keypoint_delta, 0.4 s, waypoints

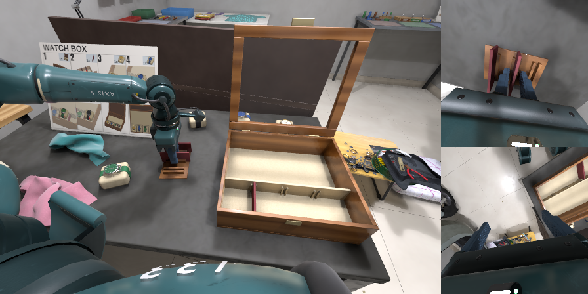R 411 73 118, 0 100 0, -91 0 43, 110. L -138 406 396, -1 100 0, 1 0 -100, 22. Base. Head 25 43. Camera 437, 0 68 73, 100 0 0

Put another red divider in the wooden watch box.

R500500500 L499501500500501522501501478 B500500500
